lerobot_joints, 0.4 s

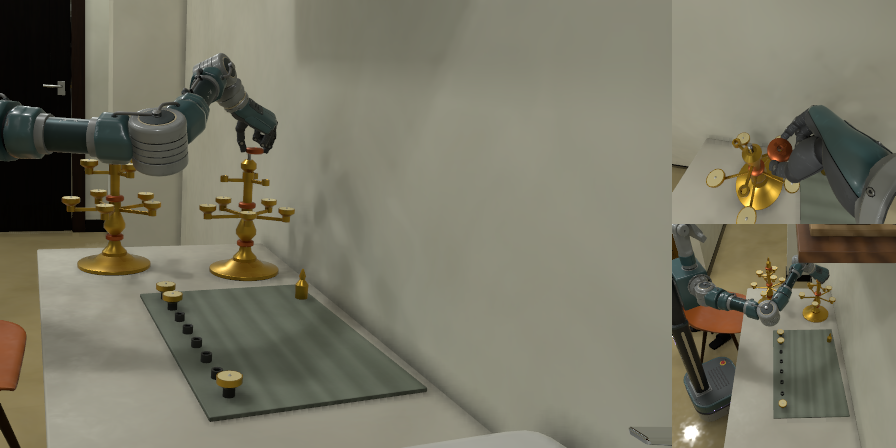R joints 87 60 -66 91 59 -75 82, 669 -313 314, 35 36 -87, 73 -69 1, 24, tips 15 18 125, 14 69 126, 6 45 63, -10 43 56, -22 42 51. Torso joints 631. Base. Camera -601 -1403 495, 81 55 -20, 57 -82 7
{"j1.pos": 87.3, "j2.pos": 59.9, "j3.pos": -66.3, "j4.pos": 90.7, "j5.pos": 59.5, "j6.pos": -74.8, "j7.pos": 82.1, "grip.pos": 25, "thumb_x.pos": 15.3, "thumb_y.pos": 18.2, "thumb_z.pos": 124.7, "index_x.pos": 14.4, "index_y.pos": 69.2, "index_z.pos": 125.6, "middle_x.pos": 6.3, "middle_y.pos": 45.0, "middle_z.pos": 63.0, "ring_x.pos": -9.9, "ring_y.pos": 42.8, "ring_z.pos": 55.8, "little_x.pos": -21.9, "little_y.pos": 42.0, "little_z.pos": 50.7, "t1.pos": 631.1, "forward.pos": 0.0, "left.pos": 0.0, "turn_left.pos": 0.0}

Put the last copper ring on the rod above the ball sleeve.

{"j1.pos": 89.5, "j2.pos": 56.7, "j3.pos": -65.5, "j4.pos": 88.7, "j5.pos": 59.6, "j6.pos": -77.5, "j7.pos": 81.9, "grip.pos": 9, "thumb_x.pos": 16.3, "thumb_y.pos": 34.4, "thumb_z.pos": 121.7, "index_x.pos": 16.4, "index_y.pos": 53.9, "index_z.pos": 121.7, "middle_x.pos": 6.3, "middle_y.pos": 44.3, "middle_z.pos": 63.7, "ring_x.pos": -10.3, "ring_y.pos": 42.4, "ring_z.pos": 56.0, "little_x.pos": -21.4, "little_y.pos": 41.7, "little_z.pos": 50.8, "t1.pos": 631.1, "forward.pos": 0.0, "left.pos": 0.1, "turn_left.pos": 0.0}
